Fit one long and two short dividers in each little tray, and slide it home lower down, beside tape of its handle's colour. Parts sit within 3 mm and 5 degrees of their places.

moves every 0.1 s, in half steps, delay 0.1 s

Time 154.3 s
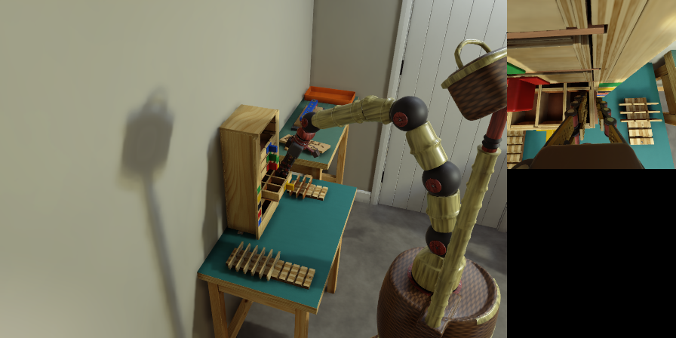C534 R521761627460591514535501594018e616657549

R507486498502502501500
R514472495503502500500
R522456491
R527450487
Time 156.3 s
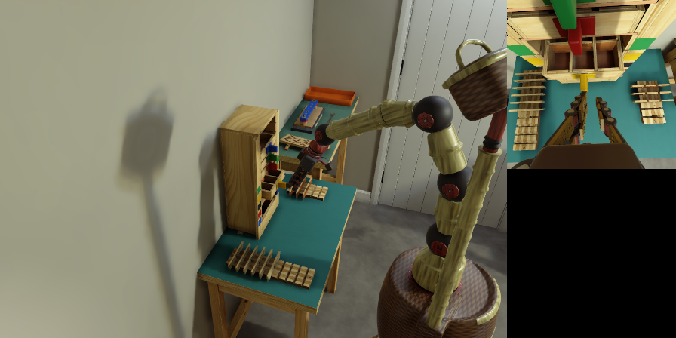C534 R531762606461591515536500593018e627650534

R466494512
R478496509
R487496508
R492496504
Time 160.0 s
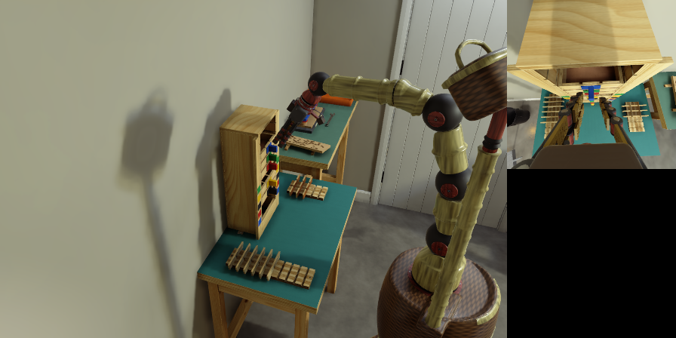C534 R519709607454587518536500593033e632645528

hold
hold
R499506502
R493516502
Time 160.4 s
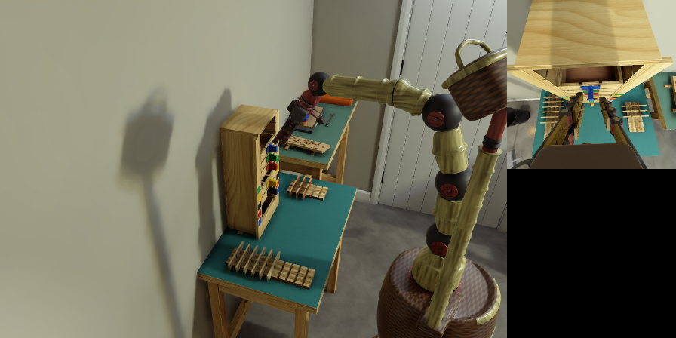C534 R519709607453587518536500593033e632646528

R486528505
R482534507500500500466
R485528507
R492516504
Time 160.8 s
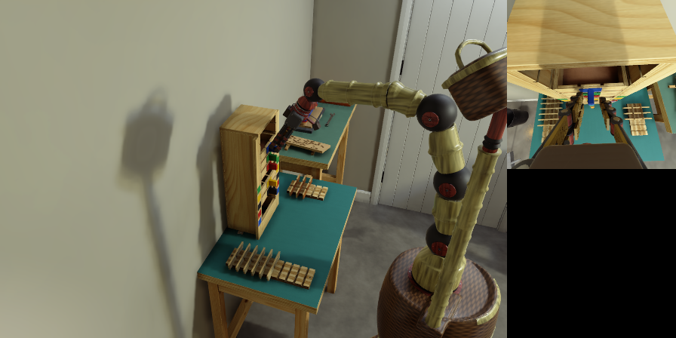C534 R515716608454587518536500593033e629647531

R500504500
hold
hold
hold
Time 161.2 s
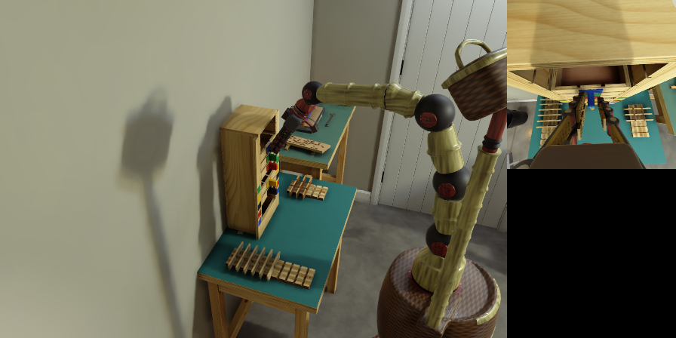C534 R514718608453587518536500593021e628647531

R502498501
hold
hold
hold
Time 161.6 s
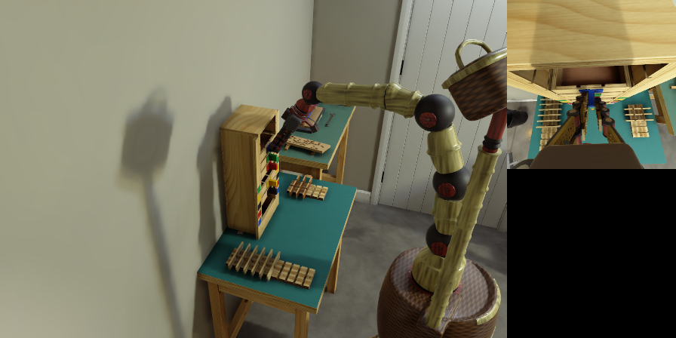C534 R514718608454587518536500593013e628647531

R515498496
R529498491
R553498482
R572496474
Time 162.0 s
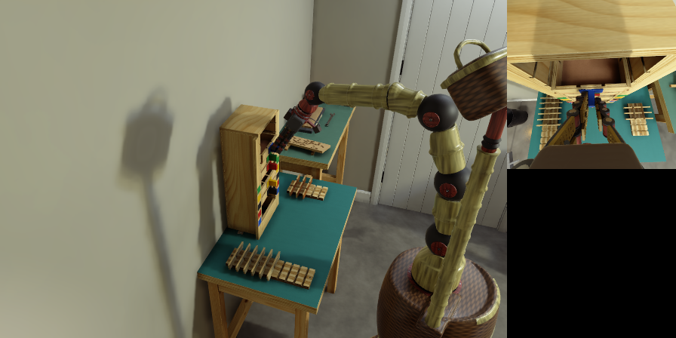C534 R517718607453587518536500593014e630646530

R584496470
R585494469
R583494469
R581496471
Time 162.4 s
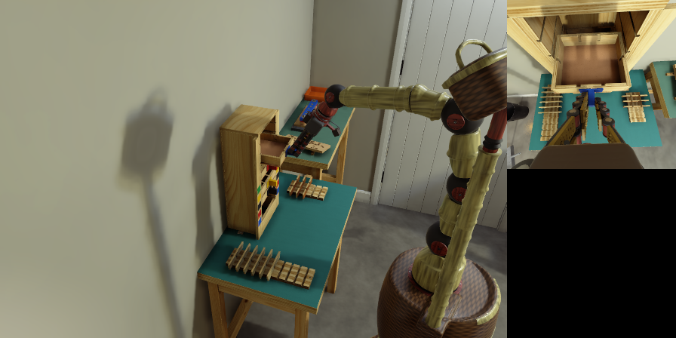C534 R535718600453587518536500593013e642644520

R581496471
R581496471
R579498471
R569506474
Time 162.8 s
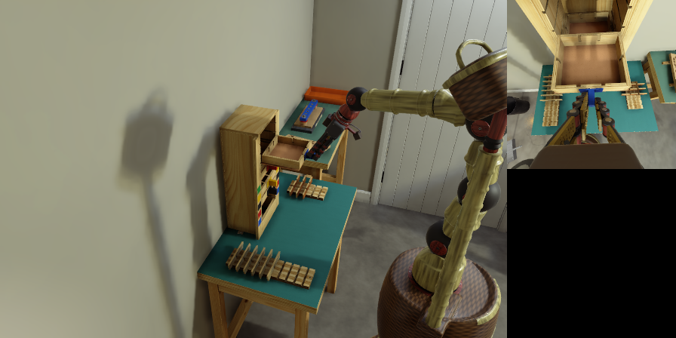C534 R552718594453587518536500593013e655643509

R547528483
R526554492
R510580500e490494510
R503594502
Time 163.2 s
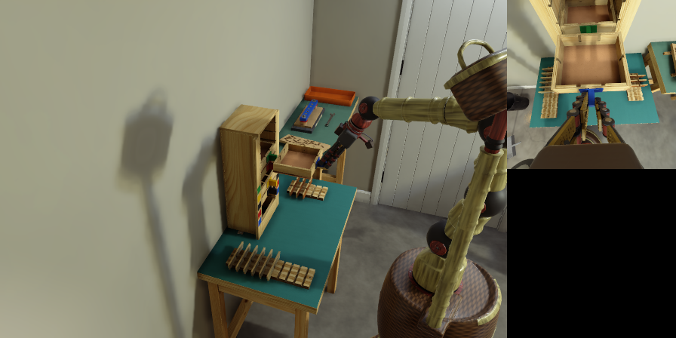C534 R561728590454587518536500593013e660644503

R503598500
R504598498
R506598499
R504598501
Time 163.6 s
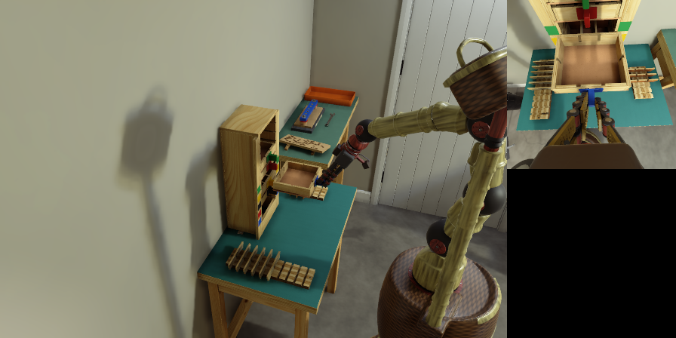C534 R561750591454587518536500593013e655644508

R502598501
R503598500
R503600500
R502598501e452524554
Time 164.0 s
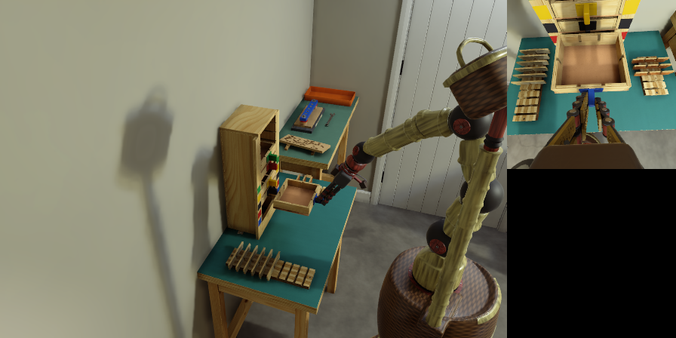C534 R561773591454587517536500593013e647646517

R503598502e452532554
R504598501
R503592500
R501576498
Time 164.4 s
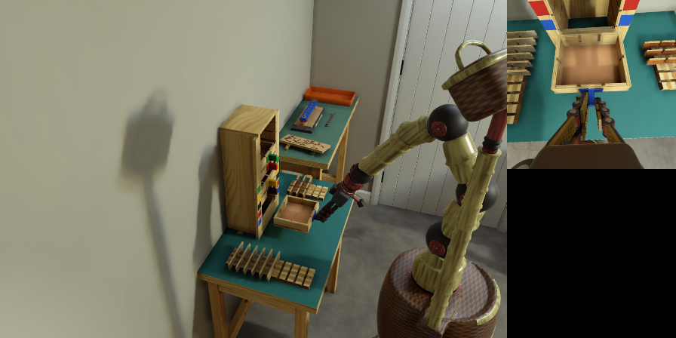C534 R561796591454587517536501593013e638654528

R501554498
R500530500
R500510500
hold
